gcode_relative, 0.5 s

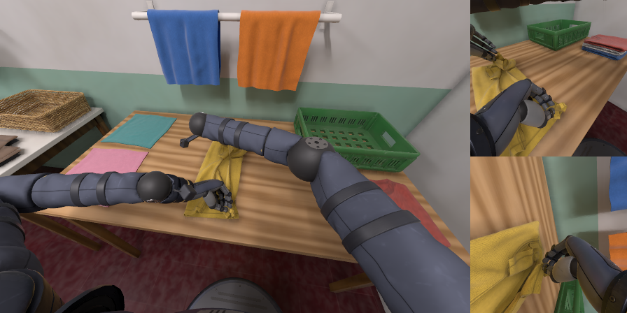R 647 110 72, 21 -53 -82, 94 33 3, 0, tips 16 43 123, 21 56 125, 4 55 124, -12 52 122, -27 54 109. L 361 72 39, -22 -52 -83, -91 41 -2, 0, tips 16 -42 122, 21 -57 125, 4 -56 124, -13 -53 122, -28 -55 109. Base. Head 8 45. Camera 131 12 501, 70 10 -71, 14 -99 0

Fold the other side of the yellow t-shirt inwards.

T1 G91 G1 X-1.4 Y17.6 Z-16.0 A-4.6 B-1.3 C3.2 S0.0
T2 G91 G1 X-1.3 Y6.7 Z-4.6 A-4.7 B2.2 C1.5 S0.0
